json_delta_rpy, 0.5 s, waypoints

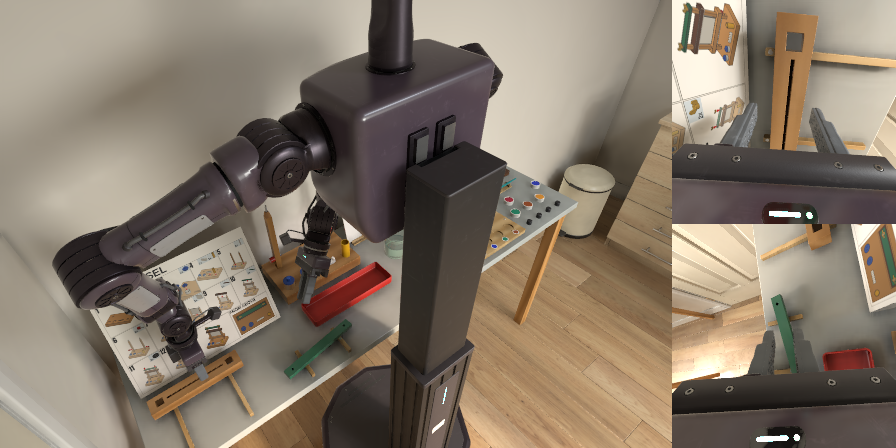R 191 166 936, -28 55 -78, 92 -7 -38, 20. L 240 467 844, 3 1 -100, -100 0 -3, 60. Base. Camera -463 452 1797, 64 -40 -66, -57 -82 -7

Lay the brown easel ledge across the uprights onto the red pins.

{"right": {"position": {"x": -0.2, "y": -0.1, "z": 0.1}}, "left": {"position": {"x": -3.7, "y": -2.3, "z": -57.1}, "rotation": {"roll": 0.0, "pitch": 1.6, "yaw": -0.3}}}
